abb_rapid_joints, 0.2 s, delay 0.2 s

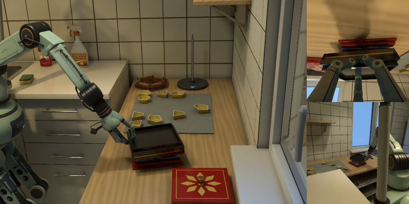R joints 25 51 78 47 26 -133, 657 -234 100, 50 8 -86, 28 93 25, 8, tips 0 -6 145, 7 1 146, -19 13 147. Torso joints 294. Base. Camera 950 -1662 876, -11 92 -38, 99 10 -4
MoveAbsJ [24.7,50.9,78.0,47.0,26.1,-133.1], vmax, fine, tool0;
g_MoveTo 8.3;
Set_thumb [0.0,-5.7,145.4];
Set_index [7.3,1.2,145.7];
Set_middle [-19.5,12.9,147.0];
Set_torso [293.6];
Set_base [0.0,0.0,0.0];

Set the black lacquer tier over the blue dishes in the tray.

MoveAbsJ [21.5,50.5,79.3,48.7,24.4,-133.7], vmax, fine, tool0;
g_MoveTo 9.8;
Set_thumb [0.0,11.4,134.3];
Set_index [-16.9,-10.0,127.4];
Set_middle [5.8,-3.0,130.4];
